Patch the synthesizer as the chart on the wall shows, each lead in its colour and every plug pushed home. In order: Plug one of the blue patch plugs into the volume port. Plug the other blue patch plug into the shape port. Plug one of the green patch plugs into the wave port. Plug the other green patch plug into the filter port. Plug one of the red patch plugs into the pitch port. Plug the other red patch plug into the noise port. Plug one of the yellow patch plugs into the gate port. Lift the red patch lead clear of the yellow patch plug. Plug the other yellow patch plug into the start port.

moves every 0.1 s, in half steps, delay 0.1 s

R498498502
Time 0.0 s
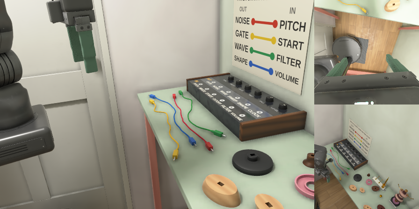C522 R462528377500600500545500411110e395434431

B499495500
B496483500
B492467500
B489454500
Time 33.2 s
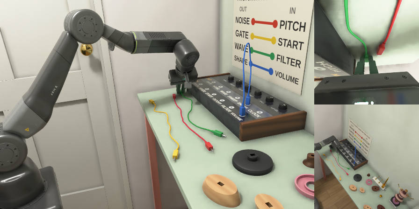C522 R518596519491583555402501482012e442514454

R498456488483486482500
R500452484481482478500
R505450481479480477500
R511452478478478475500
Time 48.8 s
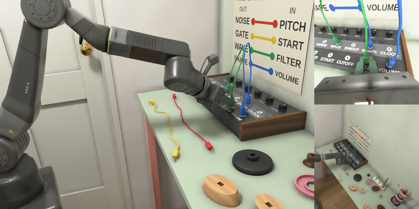C522 R554582443573556539547500412012e432499422

hold
hold
R500526502
R500528502
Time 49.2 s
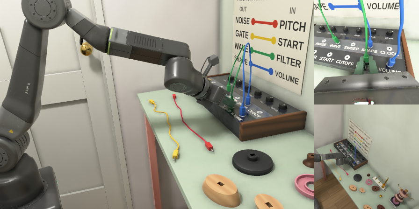C522 R554583443573557539547500412012e432499422

R500532502497500506500
R500532502
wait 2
R500514500499500504500
R498498500498500502500
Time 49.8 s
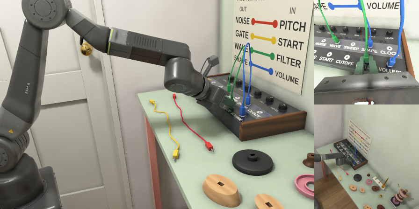C522 R554583443573556539547500412012e432499422

R498494500
R498494500500500500500
hold
hold
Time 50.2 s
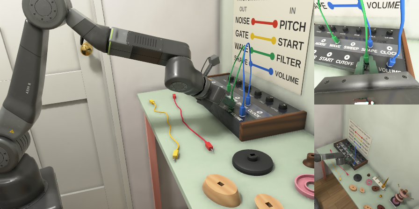C522 R554583443572557538547500412012e432499422

R498496500500500498510
R498500500
hold
hold
R498498500
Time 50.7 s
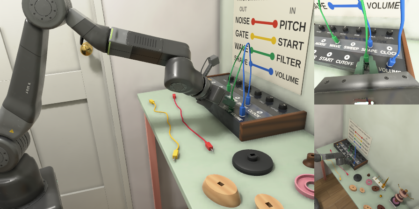C522 R554583443573557538547500412019e432499422

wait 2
R496496499
R492494497
R487490494500500500503
R478482489498500500500
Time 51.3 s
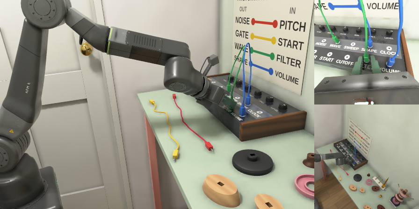C522 R553583442573557538547500412022e431499422

R468472484496498501507
R457464484486498504500
R452462486477498507504
R439470496469498508500
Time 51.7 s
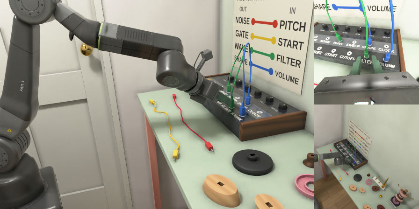C522 R546577439571561535548495412033e421493422

R430482504465498509505
R425492512461496509500
R424500519461496511504
R424506521461496511500
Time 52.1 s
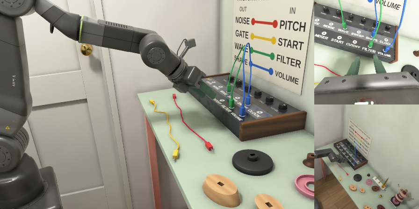C522 R533573440567571522550478416038e411490424

R424508521461496509505
R426510520461496509500
R426510522461496509500
R426512522461496511500
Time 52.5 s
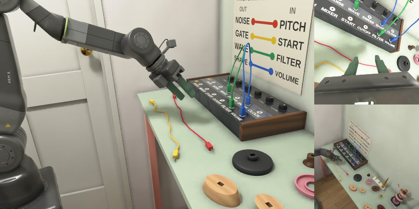C522 R517575444560580502555460427047e401487426

R426512520461496511503
R426514520461498511500
R426516520461496509500
R426518522461496509500
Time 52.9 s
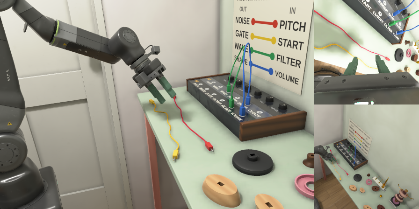C522 R500578449554581477561444444050e396486429

R428520520463496511500
R430524520463496511500
R432528520461496511500
R434534519463498511500
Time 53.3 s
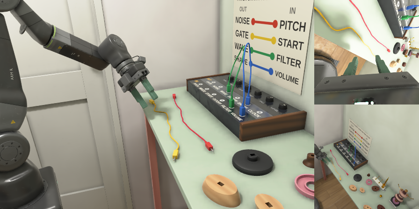C522 R484583454550575456567435464050e396488436

R440536518465498511500
R453528513473498508500
R471518508483498506500
R486510502
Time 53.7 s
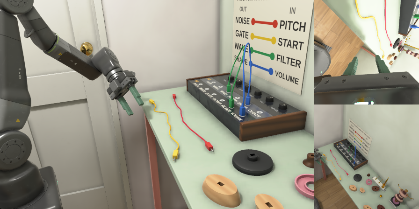C522 R474589457546567442571433480050e398490444

hold
hold
hold
hold
hold
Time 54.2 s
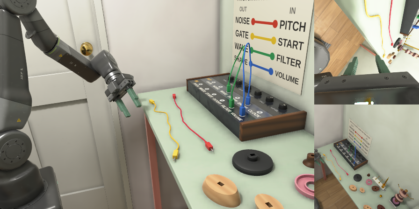C522 R472590458545566440572433482050e398490445

R500500498
hold
R500500498
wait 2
R508510499494498499478
R518520498490496499500
R524524497488494498500
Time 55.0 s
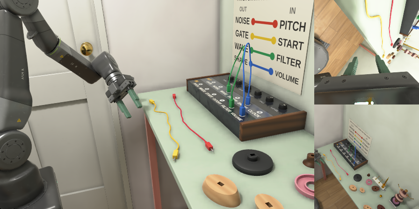C522 R473592457546564438572433484050e399491447

R520520497488494498500
R512512498
R504504499498498500500
hold
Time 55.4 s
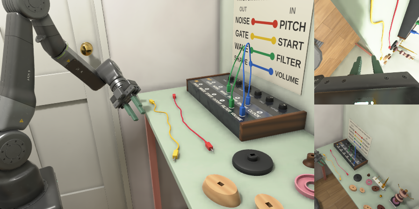C522 R477595457549559436572431491028e404494452

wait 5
R500498498
R500496498
hold
hold
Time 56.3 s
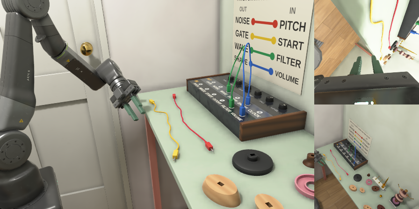C522 R477595457549559436572431492028e404494452

hold
R498500500500502500500
R498500500500506500500
R500500500500506502500
R500500500500506502500
hold
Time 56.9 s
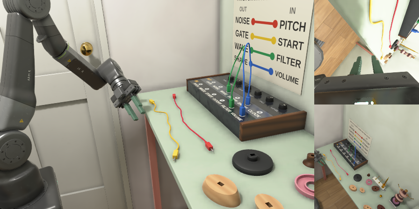C522 R477595457546560434573432489028e405494453

R500498498502502500500
hold
hold
R500498500502504500500
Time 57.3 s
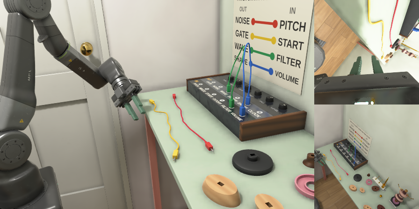C522 R477595457545560434572432487028e405494453

R500496502506510501500
R503492506510516501500
R505488509516524500500
R508486511520530499500
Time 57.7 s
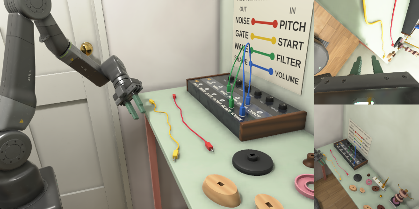C522 R477594458539564434571433477028e406494452

R510486513520532501500
R510488515520534501500
R510488515522534501500
R510488517522534501500
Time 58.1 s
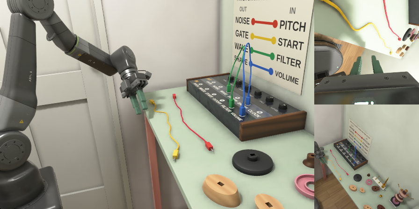C522 R480592462523574437563439451028e409495452

R512490516520534501500
R513492518520534499500
R513492520520534499500
R513492520520534501500
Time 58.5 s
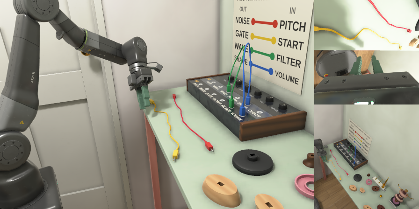C522 R482590465509582444550448431028e412496452

R515492520518534501500
R515492520518536501500
R515494522518536501500
R515494524521534503500
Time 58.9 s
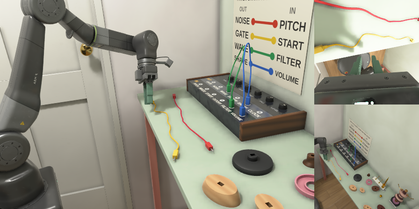C522 R485588470495590456530459414028e417498452

R515494524519534503500
R515496524519536503500
R515496524518536501500
R517496524519534503500
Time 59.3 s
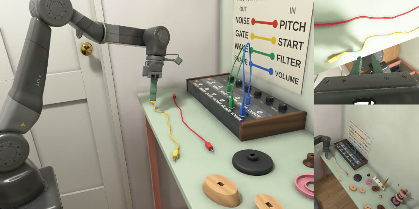C522 R489588476482595474503474404028e423501451

R518496526519534503500
R518498526519536503500
R516498526519536505500
R516498526519534505500
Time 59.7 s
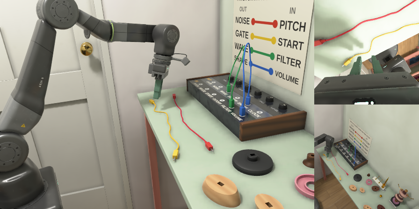C522 R493587481476597490482485403028e426502450

R518498526519534505500
R518498526519534505500
R517500524519536507500
R516500526519534507500
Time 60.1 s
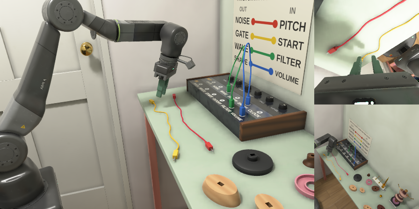C522 R497587487472595509458496409028e430504449

R515500524519534507500
R516502526519534507500
R517502524521534509500
R515502524521534509500
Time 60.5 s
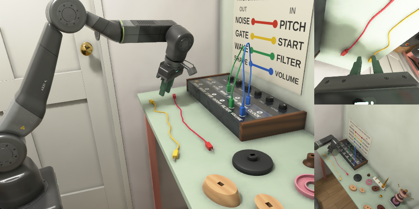C522 R501588492471591530436505423028e433505446

R515502522519534509500
R513500522519532509500
R513502522522532511500
R515502522522532511500
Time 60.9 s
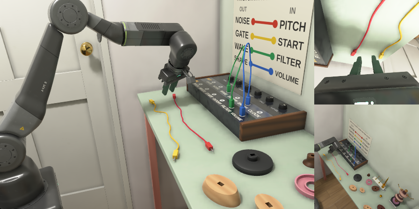C522 R504588498474583549419509442028e435505444

R513504520522530511500
R511504519522530511500
R513502518524530513500
R511502519524530513500
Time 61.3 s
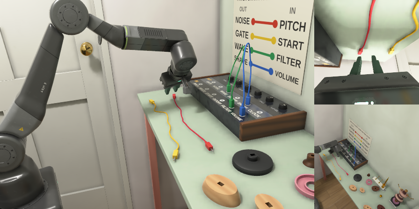C522 R507590503482570569406509467028e437505440

R510504515524530513500
R508504513522526513500
R508504511522522511500
R505502507515516508500
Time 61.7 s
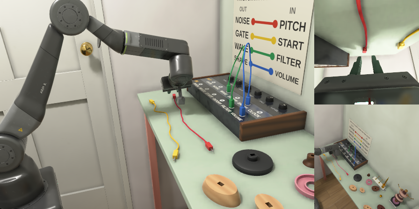C522 R510590506491558581401504486028e438506439

R501502504509510505500
R498500502505506503500
hold
hold
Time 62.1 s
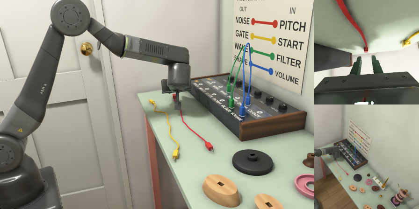C522 R511591507496550586400500495028e439506438

hold
hold
R498498500
R496498503
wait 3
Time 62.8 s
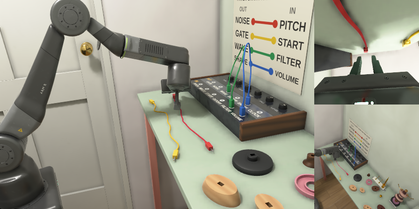C522 R510591507496550586400500495028e439506438

R498504502
R499510506500502498500
R498520512502506498500
R498524514502508500500
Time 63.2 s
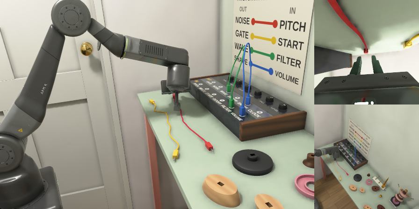C522 R510593508497550586400500496028e439506438

R500522512500506500500
R499516508500504500500
R499506504
hold
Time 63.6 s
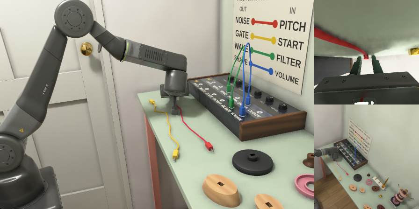C522 R510597511500550587400500500028e440507440

R498498500
R498498500500500500472
hold
hold
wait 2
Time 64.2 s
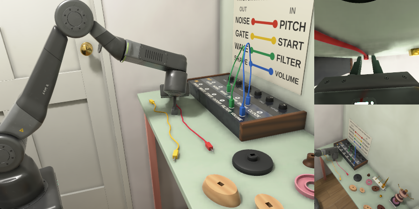C522 R510597511500550587400500500012e440508440

hold
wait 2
R500492500498500498500
R502486500497496494500
R504480499492490489500
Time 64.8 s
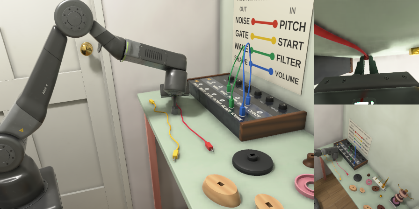C522 R511596511500551586400501500012e440507440

R506476497488484484500
R508474499483480480500
R508476499481476476500
R510476499478476475500
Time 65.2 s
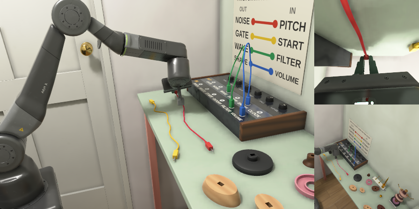C522 R512592511497559581402513487012e438506441

R510476499480476474500
R512476498480476474500
R512478496481476476500
R512478498481476476500
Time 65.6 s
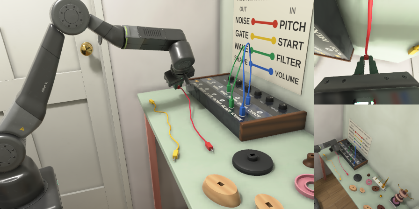C522 R515586510495572569411528464012e436506444

R512480498480476474500
R514480498480476474500
R514480498480476474500
R514480498481476476500
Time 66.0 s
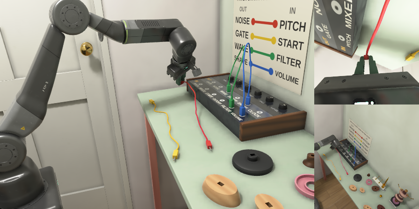C522 R518583510497581558423536447012e435506446

R514480498479476477500
R516480498480476474500
R516482496480474474500
R516482496480474474500
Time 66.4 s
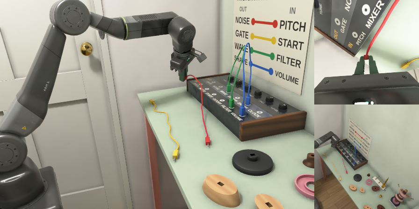C522 R522579510503589546442539429012e434507449

R516482498480476474500
R516484498481476476500
R518484498480476474500
R520486495480476474500
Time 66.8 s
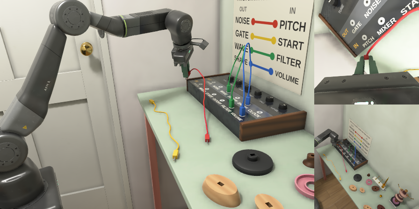C522 R525576509512593534464536414012e433507452

R520484497480476474500
R522488497480476474500
R522492497480476474500
R522496495481476476500
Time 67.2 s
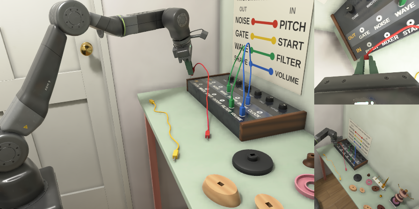C522 R530573509525594523486527405012e432508455

R520500495481476476500
R520506495480476474500
R518510498480476474500
R516514498481478476500
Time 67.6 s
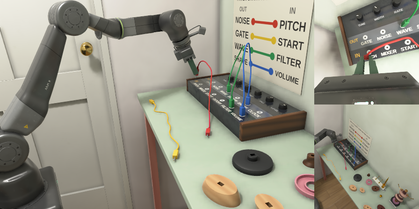C522 R535574508540591515510512401012e431508457

R514516498483480478500
R510514497488484484500
R506510497493490491500
hold
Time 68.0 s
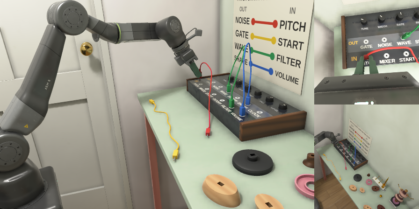C522 R538577508548587511522501402012e430508458

R500500498500500498500
hold
hold
hold
